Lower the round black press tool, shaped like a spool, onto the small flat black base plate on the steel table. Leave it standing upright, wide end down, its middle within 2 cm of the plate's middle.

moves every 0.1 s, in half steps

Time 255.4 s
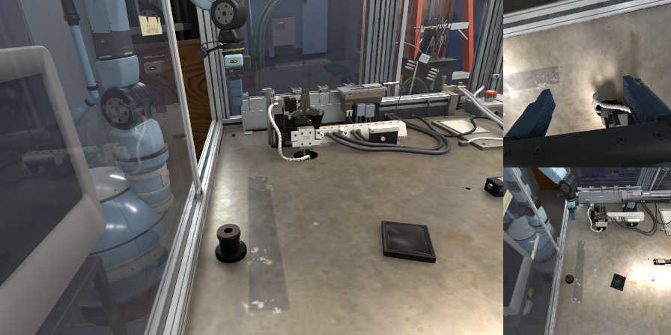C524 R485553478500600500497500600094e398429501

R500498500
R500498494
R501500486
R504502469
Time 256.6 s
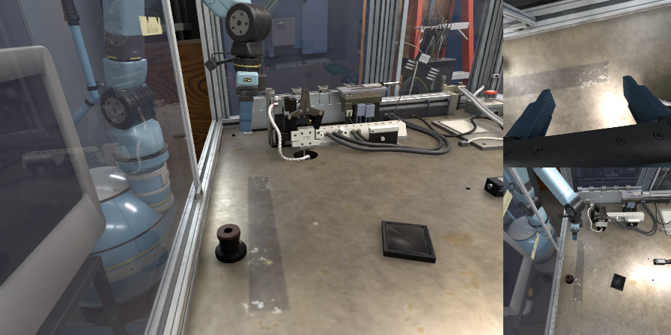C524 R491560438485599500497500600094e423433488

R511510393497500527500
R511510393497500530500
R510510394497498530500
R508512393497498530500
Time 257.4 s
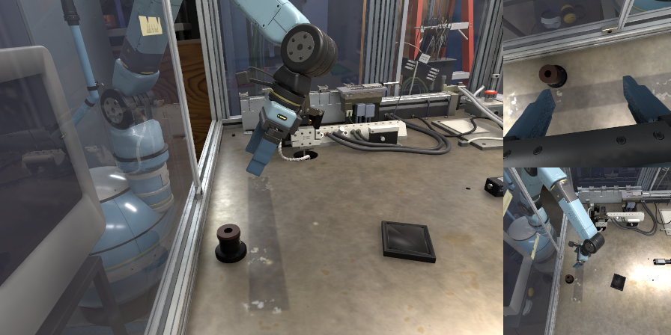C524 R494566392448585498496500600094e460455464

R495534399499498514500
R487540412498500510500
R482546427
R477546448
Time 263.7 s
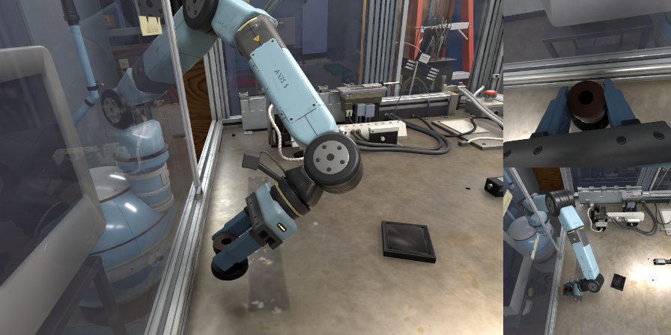C524 R479585350418556488485500599045e481492438

R564492515500486500500
R578492518500480500500
R586492517500472500500
R586492517500466500500
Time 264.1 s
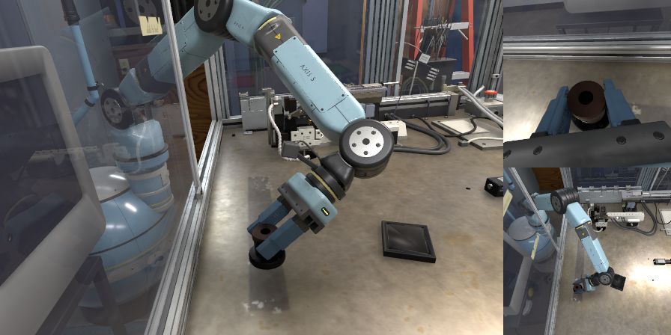C524 R497584353421556474468500595045e486493443

R581492515500464500500
R577494514500464500500
R576494512500464500500
R574492514500464500500
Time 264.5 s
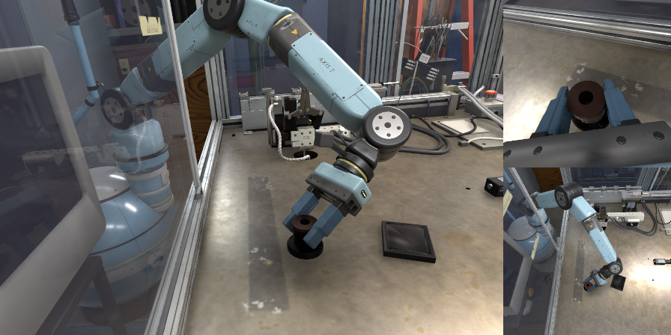C524 R514584356431556454444500583045e490492451

R576492515500464500500
R579492515500462500500
R587494516499462499500
R593494519499464499500
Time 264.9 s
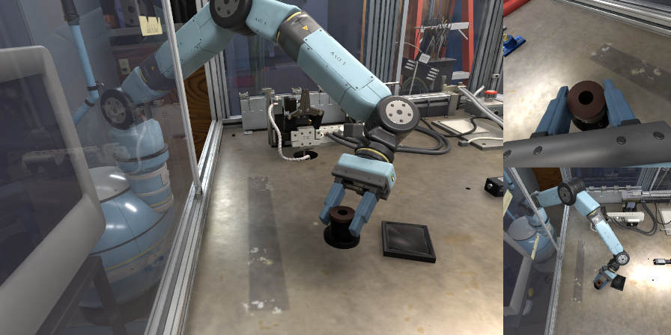C524 R532583360446556437424500565045e493491459

R598496522500470500500
R599496523500478500500
R597500523500486500500
R588506523
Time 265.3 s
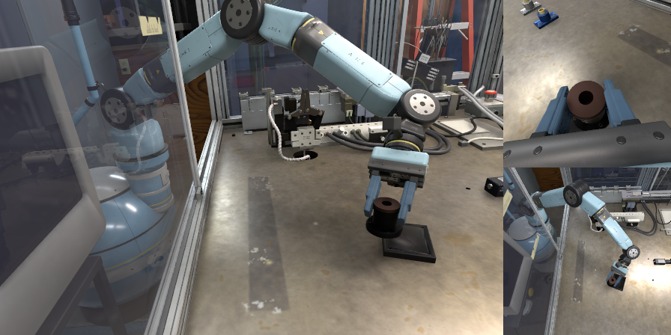C524 R553584365455556430415499553045e498498462

R571512519
R553518514
R532522509
R515524505
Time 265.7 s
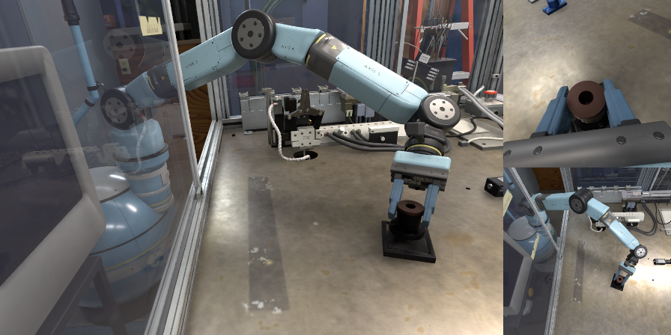C524 R564589367455556430415499553045e503509462

R504520502
R501514501
R499510499
R497506500
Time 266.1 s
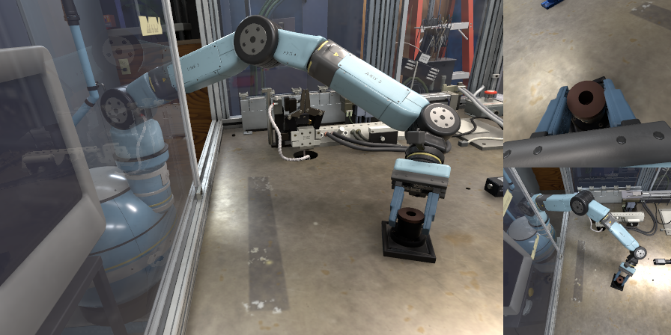C524 R564592367456556430415500553045e504513462

R497502500
hold
hold
R500496500500500500500
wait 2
R497496500
R497498500500500500521
hold
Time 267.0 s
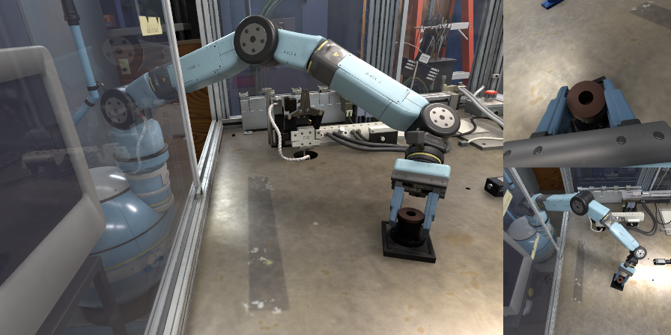C524 R564592367456556430415500553045e504512462

hold
hold
hold
hold
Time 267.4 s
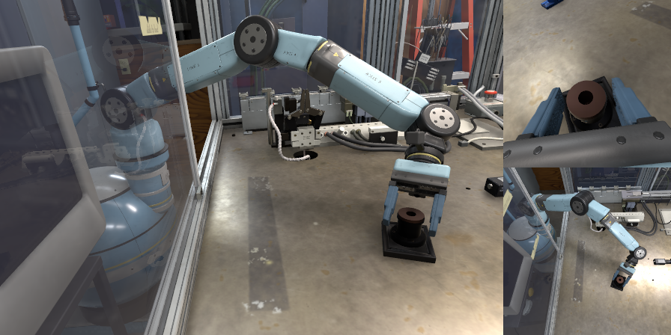C524 R564592367456556430415500553066e504513462

R500496500500500500528
R501494504
R502494509
R509484519
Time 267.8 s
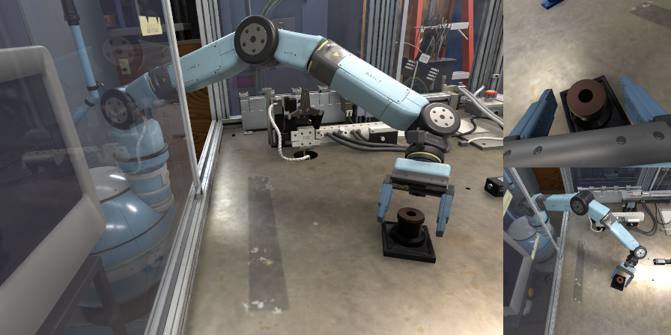C524 R565592368456556430415500553093e505512462

R516472529
R523458541
R529448547
R529440547
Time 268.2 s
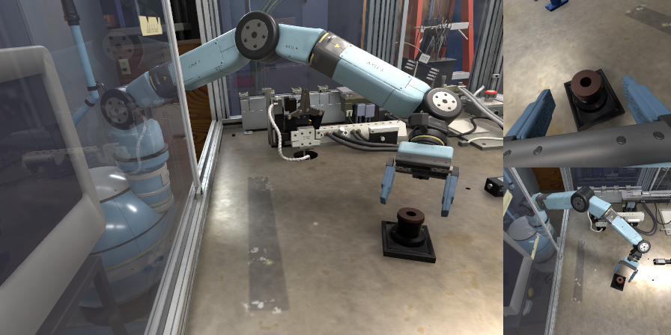C524 R570584376456556430415500553094e505510467

R523440541
R520448534
R514458525
R509470516
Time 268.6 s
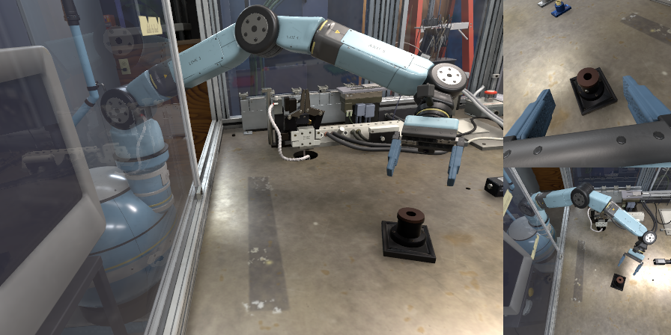C524 R574575383456556430415500553094e505507471

R505478509
R501486504
hold
hold
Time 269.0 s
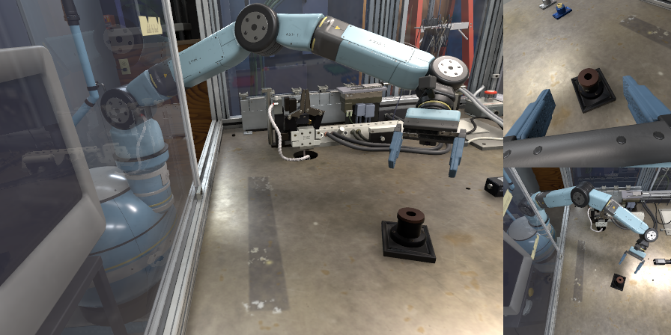C524 R575571385456556430415500553094e505506471

hold
hold
hold
hold
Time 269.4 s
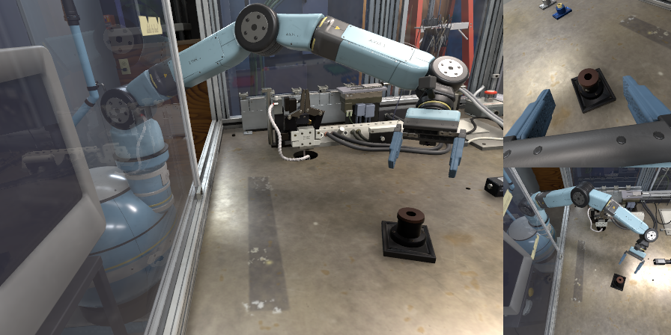C524 R575571385456556430415500553094e505506471

hold
hold
hold
hold
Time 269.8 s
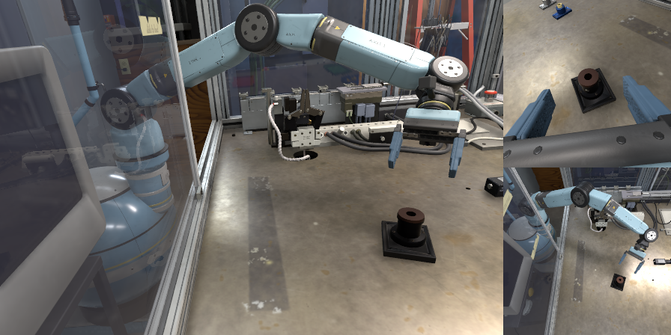C524 R575571385456556430415500553094e505506471

done
